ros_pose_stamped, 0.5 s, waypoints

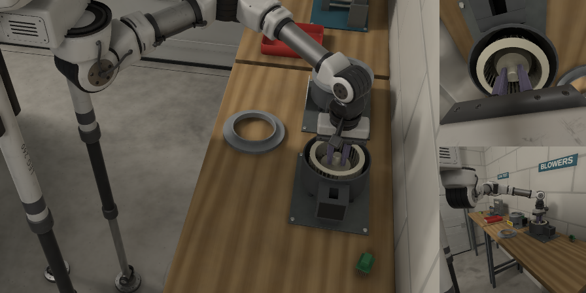R 787 83 92, 0 0 -100, -100 -5 0, 21. Base. Camera 717 -874 1035, -16 70 -70, 98 21 -1
pose: {position: {x: 0.7868, y: 0.0834, z: 0.0918}, orientation: {x: -0.725, y: 0.689, z: 0.000, w: 0.002}}
gripper: {position: 0.0211}
base: {forward: 0.0000, left: 0.0000, turn_left: 0.000}

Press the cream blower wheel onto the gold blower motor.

pose: {position: {x: 0.7865, y: 0.0837, z: 0.0824}, orientation: {x: -0.730, y: 0.684, z: -0.001, w: 0.001}}
gripper: {position: 0.0000}
base: {forward: 0.0002, left: -0.0006, turn_left: 0.000}
